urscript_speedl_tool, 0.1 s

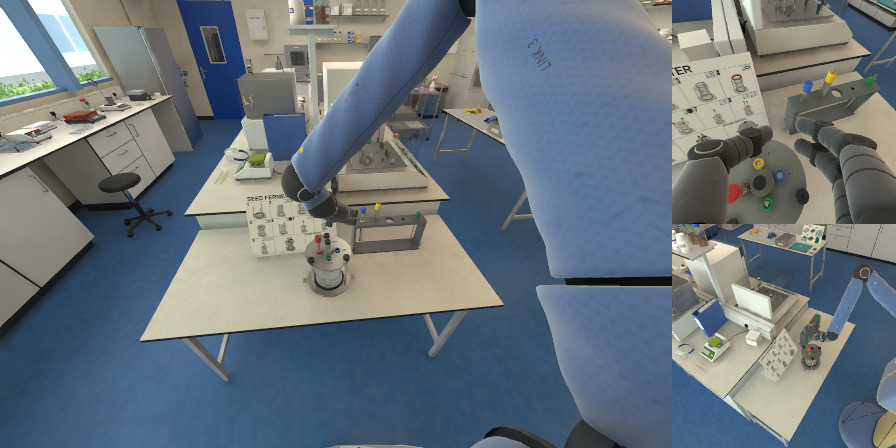R 14 516 650, 21 70 68, 96 -1 -28, 28, tips 0 -26 177, 15 24 178, -15 25 178. Base. Camera 1641, 0 65 76, 100 0 0

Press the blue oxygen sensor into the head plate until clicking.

speedl(in_tool([0.139, 0.162, 0.162, 0.22, 0.01, -0.17]), a=5)
rq_move(209)
set_thumb([0.000, 0.000, 0.000])
set_index([0.000, 0.000, 0.000])
set_middle([0.000, 0.000, 0.000])
set_base([0.000, 0.000, 0.00])
